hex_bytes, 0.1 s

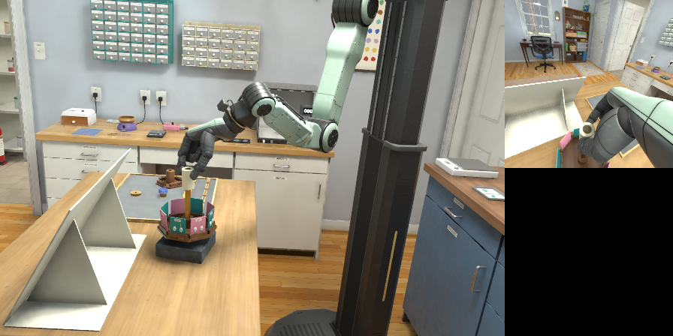R -144 368 1068, -30 89 -35, -73 2 68, 14, tips 20 33 148, 21 78 150, 9 54 75, -14 51 67. Base. Camera 601, 2 31 95, 100 -6 0

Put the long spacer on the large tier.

78E8088E0800800800FFF800800800800800800800800800800800800800800800
